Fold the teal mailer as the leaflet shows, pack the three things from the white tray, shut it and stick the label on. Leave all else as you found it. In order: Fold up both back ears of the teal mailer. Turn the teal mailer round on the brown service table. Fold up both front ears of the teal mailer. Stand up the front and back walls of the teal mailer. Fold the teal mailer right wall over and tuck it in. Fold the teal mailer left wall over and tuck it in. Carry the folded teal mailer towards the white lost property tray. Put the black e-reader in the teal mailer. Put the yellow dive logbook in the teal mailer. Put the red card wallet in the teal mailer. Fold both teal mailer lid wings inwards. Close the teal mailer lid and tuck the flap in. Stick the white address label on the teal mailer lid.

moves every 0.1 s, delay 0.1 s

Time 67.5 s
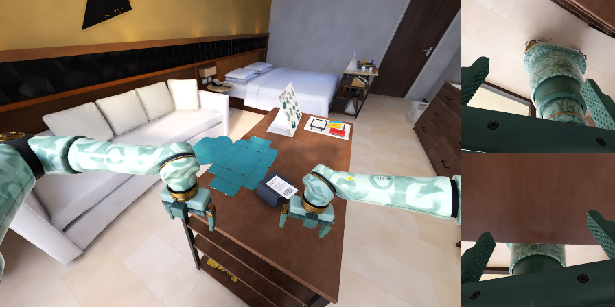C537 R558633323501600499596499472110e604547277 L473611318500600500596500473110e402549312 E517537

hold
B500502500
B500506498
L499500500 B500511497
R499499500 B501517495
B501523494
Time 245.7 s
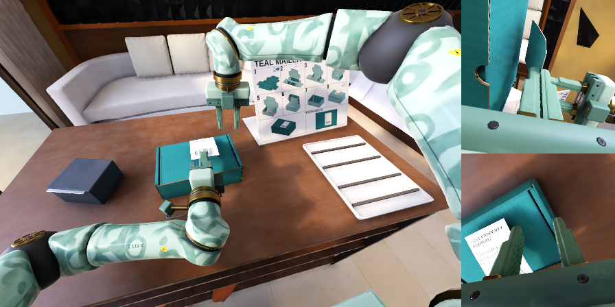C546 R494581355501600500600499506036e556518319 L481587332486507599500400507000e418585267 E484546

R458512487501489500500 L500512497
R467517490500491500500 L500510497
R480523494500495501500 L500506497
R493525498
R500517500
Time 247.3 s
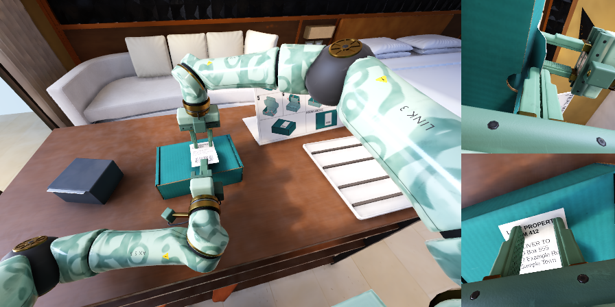C546 R479595351501600500598499519036e543526319 L481591331486507599500400507000e417587266 E484546

R500499500
hold
hold
hold
R500502499
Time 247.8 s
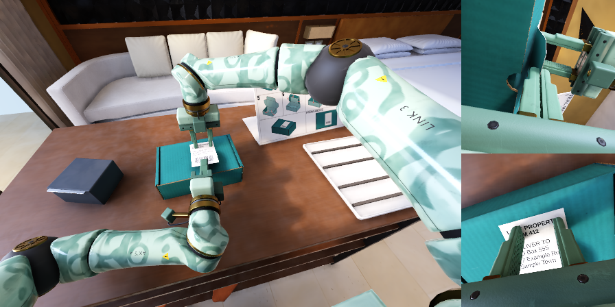C546 R479594351501600500598499519036e543526319 L481591331486507599500400507000e417587266 E484546

R500503499 L500499499500500500510
L500498499500500500508
L500498499
L500497499500500500505
L500497497500500500508
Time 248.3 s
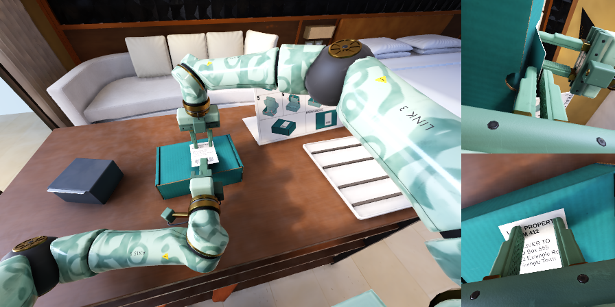C546 R479595351500600500598499519036e543526319 L481591331486507599500400507008e417587266 E484546

L499496487500501500500
L496495477500503500500
L482492481500509500500
L466489490500515501504
R500503499 L457487495500519501500
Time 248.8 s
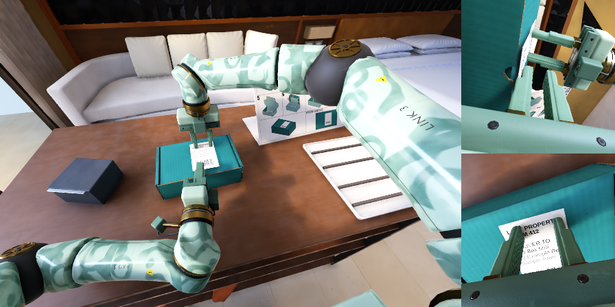C546 R479595351500600501598500519036e543526319 L476588323496507600500400507019e402580262 E484546

R500502499 L456487496499519500500
R501497497 L456486496499519500500
R502492493 L457485496499520500504
R504492485 L457485495499520500500
R506497479 L459485494499519500500
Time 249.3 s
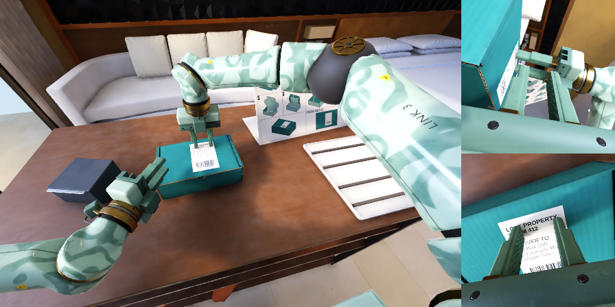C546 R480593348500600500598499519036e545524319 L453580321531508595503400508023e372549238 E484546

R505502485 L467490495499515501500
R502504495 L478494496499510501500
R501505500 L483495498500508500500
R500504500 L484494498500508500503
R500504499 L484494497500507500500
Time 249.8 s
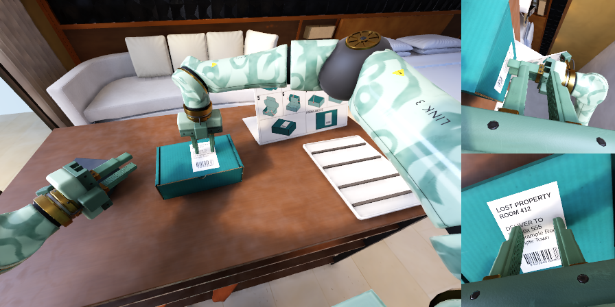C546 R481594344501600500598499519036e548525320 L438576319551509586505400508023e367546219 E484546

R500503499 L487496498499505501500
L494499499
R501499498
R502493496 L500500500
R503491489
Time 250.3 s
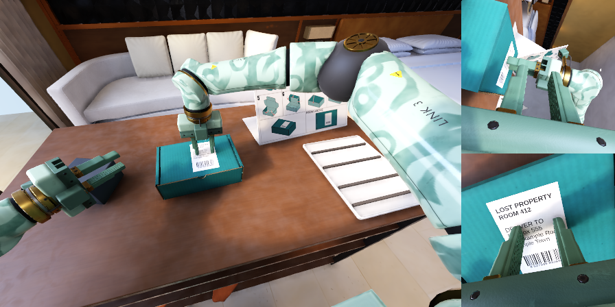C546 R481595343501600500598499519036e548524320 L434575318556511582506401509026e367546215 E484546

R505495481
R505502481
R503508490
R501509497
hold
